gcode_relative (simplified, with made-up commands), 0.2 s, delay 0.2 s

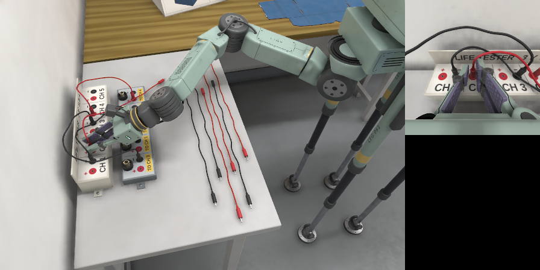R 972 131 85, 88 7 -47, 8 -100 0, 15. Base. Camera 728 667 772, -7 -61 -79, -99 12 0

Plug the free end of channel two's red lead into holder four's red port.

G91 G1 X-2.3 Y-0.7 Z2.9 A0.0 B0.0 C0.0 S16.9
